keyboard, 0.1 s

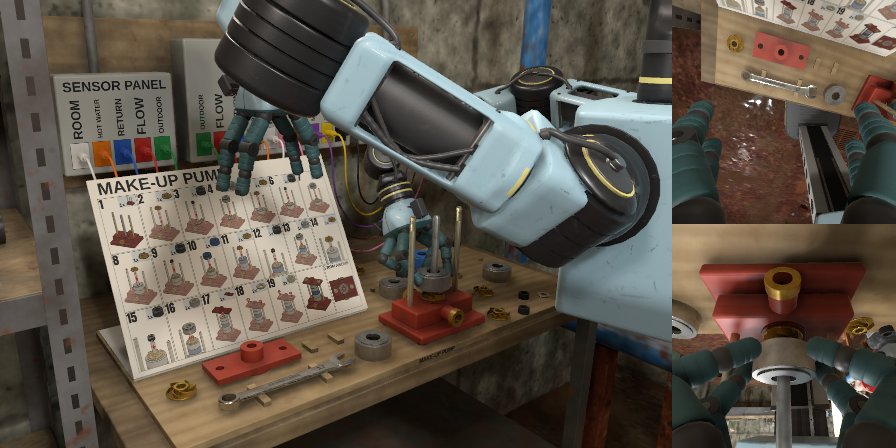R 153 370 949, 32 84 -45, 82 0 58, 30, tips 18 -23 109, 19 23 109, -19 33 133, -19 -34 133. L -84 157 765, 0 100 0, 65 0 76, 112, tips 19 66 131, 19 -66 131, -19 -66 131, -19 66 131. Base. Camera 464, 0 28 96, 100 0 0

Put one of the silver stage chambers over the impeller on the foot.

R> d1 f4 s1 x1
